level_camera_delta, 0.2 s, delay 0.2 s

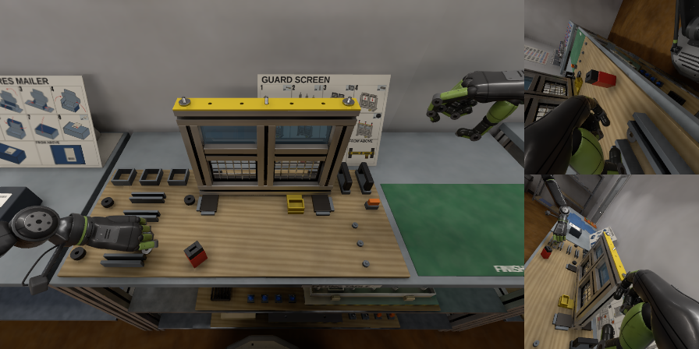R 339 284 363, -32 94 12, -88 -35 32, 25, tips 16 19 106, 17 75 108, 6 44 74, -10 40 66, -22 39 59. L -307 576 279, 4 90 44, -99 0 11, 21, tips 16 -22 107, 17 -72 108, 6 -43 74, -10 -40 66, -21 -39 59. Base. Head 0 49. Camera 628, 0 75 66, 100 0 0

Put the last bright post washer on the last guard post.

R500500500500500500501t500500500i500500500m500500499r500500500l500500500 L501523501500500500499t501500500i500500500m500500500r500500500l500500500 B500500500
